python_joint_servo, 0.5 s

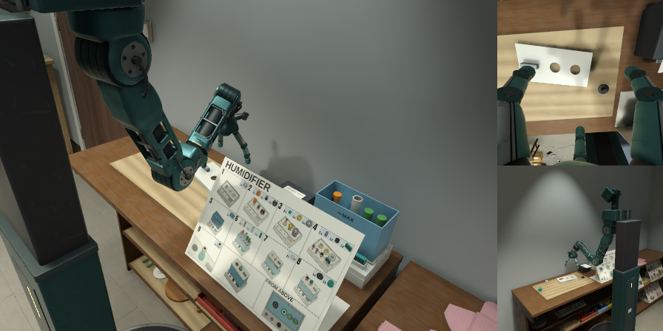R joints -10 16 112 27 -96 144, 474 114 154, 1 -2 -100, -57 -82 1, 148, tips 0 -84 152, 72 42 153, -72 42 152. Torso joints 718. Base. Camera -241 -630 752, 64 56 -52, 68 -73 5
arm.servo_j([-0.170, 0.279, 1.949, 0.465, -1.683, 2.520])
arm.gripper.move(0.148)
arm.move_thumb(0.000, -0.084, 0.152)
arm.move_index(0.072, 0.042, 0.153)
arm.move_middle(-0.072, 0.042, 0.152)
torso.move(0.718)
base.move(0.000, 0.000, 0.000)

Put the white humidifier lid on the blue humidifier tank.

arm.servo_j([-0.340, 0.415, 1.478, 0.578, -1.487, 2.215])
arm.gripper.move(0.147)
arm.move_index(0.072, 0.041, 0.153)
arm.move_middle(-0.072, 0.042, 0.153)
